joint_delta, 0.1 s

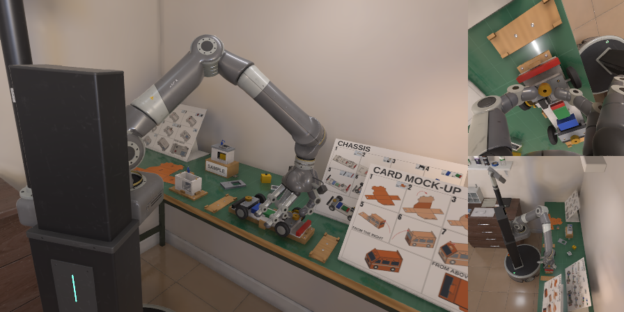R joints 36 44 -52 102 23 66 112, 207 -527 64, 0 1 -100, -57 82 1, 27, tips 0 -26 158, 30 123 159, 0 24 160, -30 124 157. Torso joints 690. Base. Camera -641 -450 539, 93 15 -33, 19 -98 7

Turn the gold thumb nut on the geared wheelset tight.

R544467566501455467293501t500500500i500503497m500500500r500500500 B500500500
